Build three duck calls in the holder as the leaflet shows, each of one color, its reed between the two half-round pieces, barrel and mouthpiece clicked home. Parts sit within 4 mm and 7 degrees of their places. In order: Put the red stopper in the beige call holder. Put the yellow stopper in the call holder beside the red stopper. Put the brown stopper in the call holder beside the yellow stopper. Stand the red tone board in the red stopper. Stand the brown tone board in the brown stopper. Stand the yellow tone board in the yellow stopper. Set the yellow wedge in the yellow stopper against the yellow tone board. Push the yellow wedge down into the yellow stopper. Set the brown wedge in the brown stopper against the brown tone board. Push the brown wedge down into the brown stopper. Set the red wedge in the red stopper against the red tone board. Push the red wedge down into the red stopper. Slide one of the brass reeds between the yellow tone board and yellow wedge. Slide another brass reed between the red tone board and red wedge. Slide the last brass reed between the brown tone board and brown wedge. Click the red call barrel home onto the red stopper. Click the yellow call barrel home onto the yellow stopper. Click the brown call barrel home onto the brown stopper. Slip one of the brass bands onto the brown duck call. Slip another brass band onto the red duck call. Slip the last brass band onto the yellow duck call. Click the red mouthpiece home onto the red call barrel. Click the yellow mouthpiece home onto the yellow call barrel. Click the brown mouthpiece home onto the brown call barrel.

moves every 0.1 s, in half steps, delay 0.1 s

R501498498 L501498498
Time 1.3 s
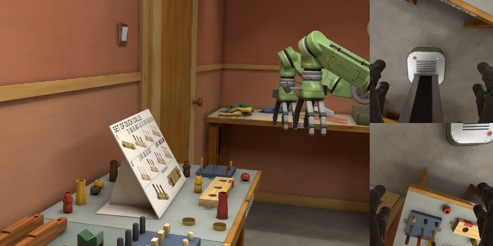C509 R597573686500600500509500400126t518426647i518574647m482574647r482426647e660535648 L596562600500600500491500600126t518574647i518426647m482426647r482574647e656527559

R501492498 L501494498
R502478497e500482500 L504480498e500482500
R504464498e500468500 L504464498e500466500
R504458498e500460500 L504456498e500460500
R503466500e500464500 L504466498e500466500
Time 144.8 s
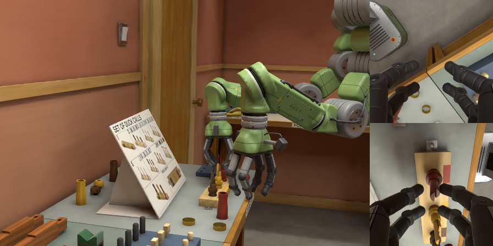C509 R532602641506599491596491473021t519482647i518519647m482517646r482482646e605542645 L539585507500600500423500436036t518526646i518474647m482474647r482526647e603546543

Rt500496499i500501498m500505500r500496500
Rt500496500i500502499
hold
R502496501i500501500
R503478500i500501501r500499500
R504460501i500501501
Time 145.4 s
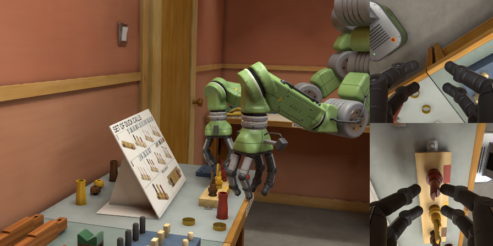C509 R532601641506599491596492473027t519478647i518521646m482522646r482479646e605542645 L539585507500600500423500436036t518526646i518474647m482474647r482526647e603546543

R504460501500504500500
R504472501500512500500
R502486501502528501500
R499494502504544501500
R498496503504554501500
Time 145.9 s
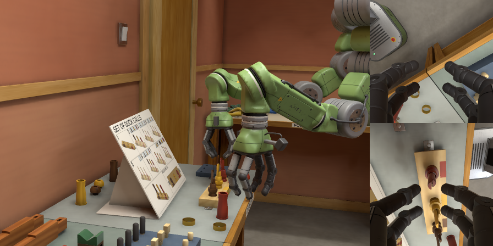C509 R532594641504599491593492464028t519478647i518522646m482522646r482478646e606541645 L540585507500600500423500436036t518526646i518474647m482474647r482526647e603546543

R499496504504558501500
R500498507503558502500
R498500506503558502500
R497498508503560502500
R497498508503560502500
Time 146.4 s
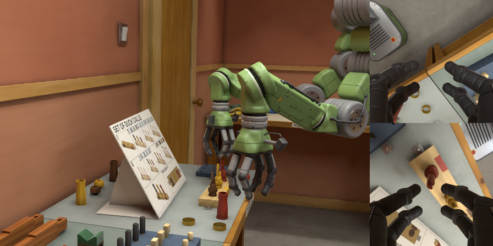C509 R531593642499600494563496423028t519478647i518522646m482522646r482478646e607543645 L539585507500600500423500436036t518526646i518474647m482474647r482526647e603546543

R500500507503560502500
R504500508503558502500
R504500508503558502500
R504500508500558503500
R504500508500552503500
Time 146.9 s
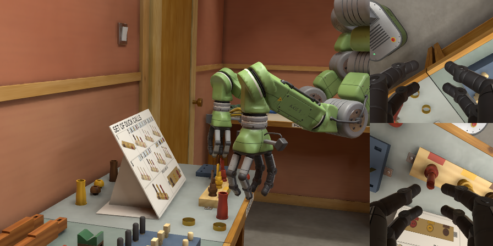C509 R530593644495600498514499401028t519478647i518522646m482522646r482478646e609545645 L539585507500600500423500436036t518526646i518474647m482474647r482526647e603546543

R504502508502542501500
R504504505500534500500
R505504504500530500500
R505504504500528497500
R505504504500524497500
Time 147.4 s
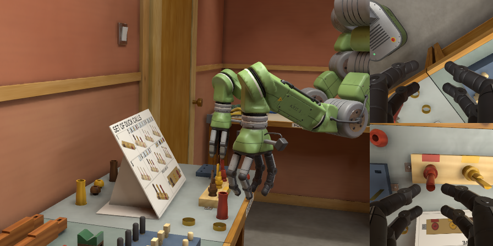C509 R531594646494600501476500403028t519478647i518522646m482522646r482478646e610546645 L539585507500600500423500436036t518526646i518474647m482474647r482526647e603546543

R503502502500516500500
hold
hold
R502518501
R500536503
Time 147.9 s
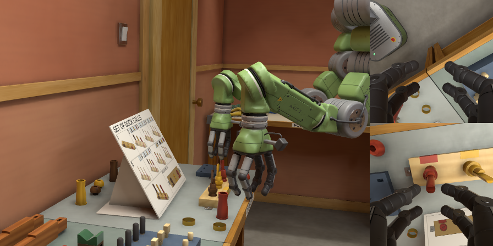C509 R531595646495600502465500406028t519478647i518522646m482522646r482478646e610547645 L539585507500600500423500436036t518526646i518474647m482474647r482526647e603546543

R500544503500502500500
R500540503
R502534501499502502500
R504526501
R504522501
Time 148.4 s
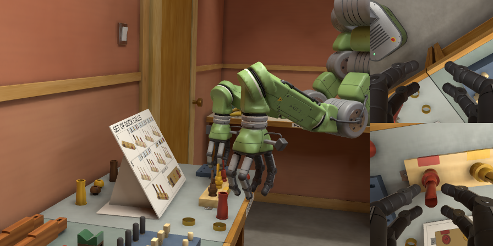C509 R531605646495600502464500407028t519478647i518522646m482522646r482478646e611548645 L539585507500600500423500436036t518526646i518474647m482474647r482526647e603546543

R504518501
R503512500
R502504501
hold
hold
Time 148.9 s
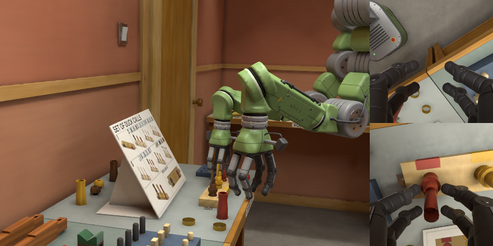C509 R531609646495600501463499407028t519478647i518522646m482522646r482478646e611549645 L539585507500600500423500436036t518526646i518474647m482474647r482526647e603546543

Rt500503500i500497500m500498500r500502500
Rt500505500i500495500m500496500r500504500
Rt500505500r500504500
Rt500505500i500495500m500496500r500504500
Rt500504500i500496500m500496500r500504500
Rt500501500i500499500m500499500r500501500
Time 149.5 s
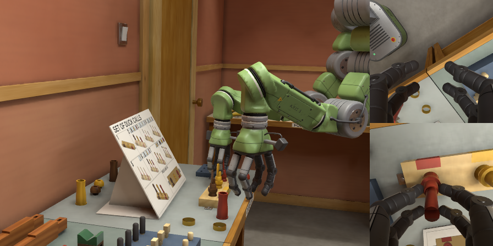C509 R531609646495600501463499407019t519483647i518517647m482518646r482482646e612549645 L539585507500600500423500436036t518526646i518474647m482474647r482526647e603546543

Rt500511495i500485493m500486494r500514494
Rt500521490i500471485m500474487r500526487
Rt500524488i500467482m500471484r500529484
Rt500522489m500481490r500519490
Ri500468484
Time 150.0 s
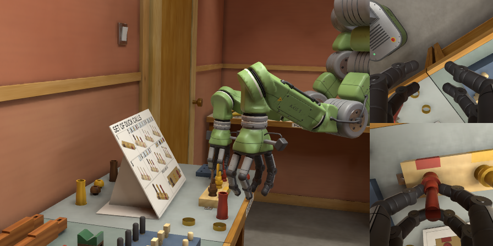C509 R531609646495600501464499407016t518485646i518517646m482505641r482495641e611549645 L539585507500600500423500436036t518526646i518474647m482474647r482526647e603546543

R504498501502494504500t500520491i500469484m500484492r500517492
R506496499501486508500i500470485m500485492r500516492
R507498498500482510500t500518492i500471486m500486493r500515493
R508498499501484508500t500516493i500472487m500487494r500513494
R508498499501490506500t500515494i500474488m500489495r500511495
